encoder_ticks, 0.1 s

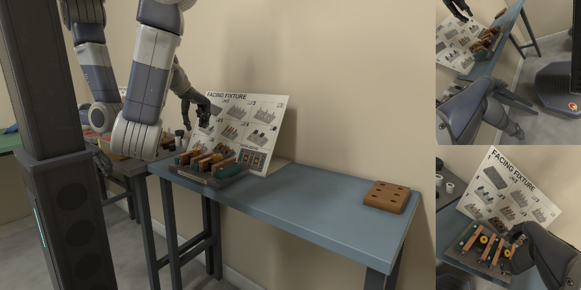R joints 46 -18 -97 114 -44 -87 38, 317 27 1007, 0 0 -100, 100 -2 0, 41, tips 15 19 124, 24 75 125, 6 74 126, -10 41 66, -21 39 60. L joints 78 -13 30 93 24 -115 -151, 53 321 837, 0 0 -100, -70 71 0, 96, tips 15 12 123, 21 -106 124, 4 -106 125, -13 -107 122, -28 -104 102. Torso joints 735. Base. Camera -251 -640 1203, 68 67 -30, 69 -72 -4
2575,1840,946,3347,1542,1063,2486,41,15,19,124,24,75,125,6,74,126,-10,41,66,-21,39,60,2936,1903,2384,3106,2318,741,332,96,15,12,123,21,-106,124,4,-106,125,-13,-107,122,-28,-104,102,735,0,0,2048

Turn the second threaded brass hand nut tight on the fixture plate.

2587,1790,887,3298,1481,1070,2524,41,15,19,124,24,74,125,6,74,126,-10,41,67,-21,39,60,2936,1902,2383,3107,2319,741,333,96,15,12,123,21,-106,124,4,-106,125,-13,-107,122,-28,-104,102,735,0,0,2048
